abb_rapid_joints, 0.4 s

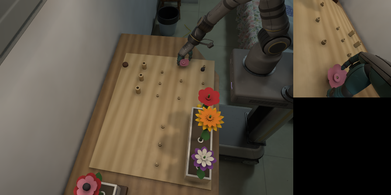R joints -8 20 -27 134 88 37 -130, 414 -19 39, 0 0 -100, 81 58 0, 35, tips 13 5 105, 13 70 105, 6 37 61. Torso joints 573. Base. Camera 415 735 878, 16 -51 -85, -98 -18 -7
MoveAbsJ [-8.2,19.7,-27.4,133.9,87.9,37.1,-129.8], vmax, fine, tool0;
g_MoveTo 35.3;
Set_thumb [12.8,5.2,104.7];
Set_index [13.0,69.6,105.5];
Set_middle [5.5,36.5,60.8];
Set_torso [573.1];
Set_base [0.0,0.0,0.0];

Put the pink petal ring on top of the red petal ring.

MoveAbsJ [-10.1,12.9,-29.3,133.8,77.1,36.1,-119.0], vmax, fine, tool0;
g_MoveTo 32.4;
Set_thumb [12.6,7.2,104.7];
Set_index [12.7,66.8,105.5];
Set_middle [5.5,36.6,58.9];
Set_base [0.0,0.2,0.0];
